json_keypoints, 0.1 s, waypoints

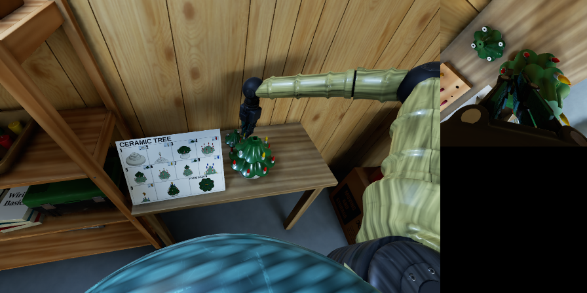R 716 -364 180, -1 0 -100, -89 -45 1, 11. Base. Head -19 49. Camera 124 -26 848, 62 -21 -76, -32 -95 0
{"arm": {"points": [717.4, -364.7, 299.5, 729.8, -357.4, 179.4, 702.3, -371.1, 179.7]}, "base": [0.0, 0.0, 0.000], "head": [-0.328, 0.861]}

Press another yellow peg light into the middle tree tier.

{"arm": {"points": [714.6, -364.9, 299.0, 732.9, -355.6, 179.0, 696.3, -373.9, 179.0]}, "base": [0.1, 0.0, 0.000], "head": [-0.325, 0.860]}
